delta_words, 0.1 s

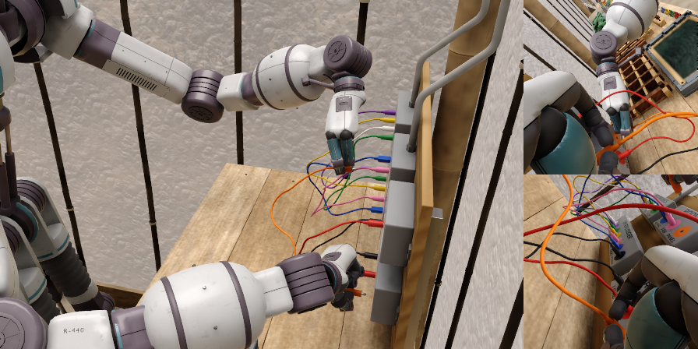R 187 759 780, 46 87 16, 29 -31 90, 0, tips 24 44 133, 27 72 135, 9 56 78. L 177 585 965, 13 97 -20, 19 17 97, 0, tips 25 -43 133, 27 -70 135, 9 -56 78. Base. Camera 872, 0 52 85, 100 0 0

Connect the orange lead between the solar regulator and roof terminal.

R right 0 tipaway 0 open 1t501505498i501495497m500500500 L right 1 up 1 away 2 tipaway 0 open 1t500495498i501506497m500500500 B500500500
